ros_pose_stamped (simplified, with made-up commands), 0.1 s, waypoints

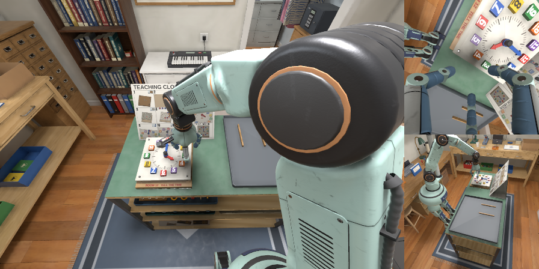R 405 272 176, 2 1 -100, 99 11 2, 69, tips 0 -42 145, 37 21 146, -37 21 145. Base. Head 0 50. Camera 47 209 702, 64 0 -77, 0 -100 0
pose: {position: {x: 0.4047, y: 0.2723, z: 0.1757}, orientation: {x: 0.668, y: 0.744, z: 0.009, w: 0.005}}
gripper: {position: 0.0695}
thumb: {thumb_x: 0.0000, thumb_y: -0.0422, thumb_z: 0.1451}
index: {index_x: 0.0375, index_y: 0.0211, index_z: 0.1457}
middle: {middle_x: -0.0372, middle_y: 0.0214, middle_z: 0.1455}
base: {forward: 0.0000, left: 0.0000, turn_left: 0.000}
head: {pan: 0.000, tilt: 0.873}

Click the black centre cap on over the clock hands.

pose: {position: {x: 0.3870, y: 0.2354, z: 0.1929}, orientation: {x: 0.668, y: 0.744, z: 0.000, w: 0.002}}
gripper: {position: 0.0689}
thumb: {thumb_x: 0.0000, thumb_y: -0.0418, thumb_z: 0.1452}
index: {index_x: 0.0375, index_y: 0.0211, index_z: 0.1458}
middle: {middle_x: -0.0375, middle_y: 0.0215, middle_z: 0.1459}
base: {forward: 0.0000, left: 0.0001, turn_left: 0.000}
head: {pan: 0.017, tilt: 0.876}
